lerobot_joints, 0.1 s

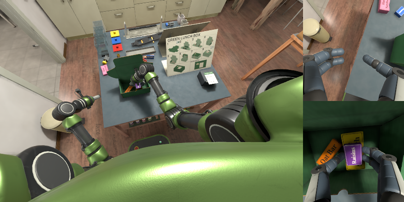R joints -14 16 87 36 -82 101, 593 -33 45, 21 0 -98, 0 -100 0, 38, tips 0 -28 146, 12 27 147, -12 27 147. L joints 22 -10 127 44 -90 79, 494 299 143, 55 15 -83, 24 -97 -2, 40, tips 0 29 130, 12 -28 131, -12 -28 131. Torso joints 578. Base. Camera 91 -14 821, 39 -10 -91, -26 -97 0
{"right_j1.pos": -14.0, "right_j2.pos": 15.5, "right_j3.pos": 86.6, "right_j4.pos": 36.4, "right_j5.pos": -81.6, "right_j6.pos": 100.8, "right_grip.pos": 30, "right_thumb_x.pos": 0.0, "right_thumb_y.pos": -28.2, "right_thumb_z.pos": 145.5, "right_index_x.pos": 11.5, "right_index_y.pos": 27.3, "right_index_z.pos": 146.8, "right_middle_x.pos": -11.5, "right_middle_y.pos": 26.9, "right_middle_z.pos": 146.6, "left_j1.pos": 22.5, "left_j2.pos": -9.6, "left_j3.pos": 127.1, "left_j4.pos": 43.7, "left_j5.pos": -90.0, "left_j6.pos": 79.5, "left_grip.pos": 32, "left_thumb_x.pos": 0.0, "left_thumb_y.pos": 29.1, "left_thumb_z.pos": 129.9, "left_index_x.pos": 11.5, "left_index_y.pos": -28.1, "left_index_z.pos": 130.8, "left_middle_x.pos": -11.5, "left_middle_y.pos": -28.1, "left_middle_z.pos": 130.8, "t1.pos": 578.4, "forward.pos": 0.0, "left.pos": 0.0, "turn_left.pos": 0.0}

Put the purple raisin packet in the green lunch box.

{"right_j1.pos": -14.0, "right_j2.pos": 15.5, "right_j3.pos": 86.6, "right_j4.pos": 36.3, "right_j5.pos": -81.6, "right_j6.pos": 100.8, "right_grip.pos": 32, "right_thumb_x.pos": 0.0, "right_thumb_y.pos": -29.2, "right_thumb_z.pos": 145.5, "right_index_x.pos": 11.5, "right_index_y.pos": 29.3, "right_index_z.pos": 146.8, "right_middle_x.pos": -11.5, "right_middle_y.pos": 28.9, "right_middle_z.pos": 146.6, "left_j1.pos": 22.5, "left_j2.pos": -9.6, "left_j3.pos": 127.1, "left_j4.pos": 43.7, "left_j5.pos": -90.0, "left_j6.pos": 79.5, "left_grip.pos": 32, "left_thumb_x.pos": 0.0, "left_thumb_y.pos": 29.6, "left_thumb_z.pos": 129.1, "left_index_x.pos": 11.5, "left_index_y.pos": -28.1, "left_index_z.pos": 130.9, "left_middle_x.pos": -11.5, "left_middle_y.pos": -27.9, "left_middle_z.pos": 130.8, "t1.pos": 578.4, "forward.pos": 0.0, "left.pos": 0.0, "turn_left.pos": 0.0}
